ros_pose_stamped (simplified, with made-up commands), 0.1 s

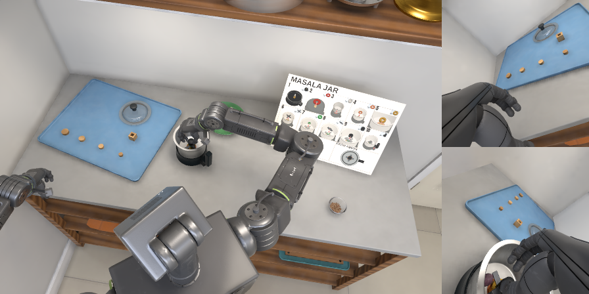R 512 -231 116, 0 0 -100, 77 64 0, 22, tips 12 21 104, 20 57 105, 6 53 105, -9 35 48, -18 35 43. L 544 253 140, 0 0 -100, -94 33 1, 44, tips 13 -11 105, 20 -68 105, 5 -68 105, -8 -34 55, -18 -33 50. Base. Camera -97 34 1082, 46 -31 -83, -49 -87 5
right_pose: {position: {x: 0.5116, y: -0.2311, z: 0.1164}, orientation: {x: 0.422, y: 0.907, z: -0.001, w: 0.002}}
right_gripper: {position: 0.0215}
right_thumb: {thumb_x: 0.0123, thumb_y: 0.0209, thumb_z: 0.1042}
right_index: {index_x: 0.0196, index_y: 0.0568, index_z: 0.1052}
right_middle: {middle_x: 0.0056, middle_y: 0.0532, middle_z: 0.1054}
right_ring: {ring_x: -0.0086, ring_y: 0.0352, ring_z: 0.0476}
right_little: {little_x: -0.0184, little_y: 0.0349, little_z: 0.0431}
left_pose: {position: {x: 0.5436, y: 0.2534, z: 0.1398}, orientation: {x: 0.577, y: -0.817, z: -0.003, w: 0.001}}
left_gripper: {position: 0.0445}
left_thumb: {thumb_x: 0.0127, thumb_y: -0.0108, thumb_z: 0.1049}
left_index: {index_x: 0.0203, index_y: -0.0676, index_z: 0.1054}
left_middle: {middle_x: 0.0054, middle_y: -0.0681, middle_z: 0.1050}
left_ring: {ring_x: -0.0080, ring_y: -0.0342, ring_z: 0.0553}
left_little: {little_x: -0.0179, little_y: -0.0328, little_z: 0.0501}
base: {forward: 0.0000, left: 0.0000, turn_left: 0.000}

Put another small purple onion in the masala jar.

right_pose: {position: {x: 0.5204, y: -0.2704, z: 0.1543}, orientation: {x: 0.406, y: 0.914, z: -0.002, w: 0.001}}
right_gripper: {position: 0.0270}
right_thumb: {thumb_x: 0.0123, thumb_y: 0.0199, thumb_z: 0.1042}
right_index: {index_x: 0.0196, index_y: 0.0591, index_z: 0.1053}
right_middle: {middle_x: 0.0056, middle_y: 0.0589, middle_z: 0.1055}
right_ring: {ring_x: -0.0086, ring_y: 0.0342, ring_z: 0.0512}
right_little: {little_x: -0.0184, little_y: 0.0334, little_z: 0.0465}
left_pose: {position: {x: 0.5435, y: 0.2535, z: 0.1398}, orientation: {x: 0.577, y: -0.817, z: -0.003, w: 0.001}}
left_gripper: {position: 0.0447}
left_thumb: {thumb_x: 0.0126, thumb_y: -0.0108, thumb_z: 0.1049}
left_index: {index_x: 0.0202, index_y: -0.0674, index_z: 0.1053}
left_ring: {ring_x: -0.0080, ring_y: -0.0341, ring_z: 0.0546}
left_little: {little_x: -0.0173, little_y: -0.0327, little_z: 0.0496}
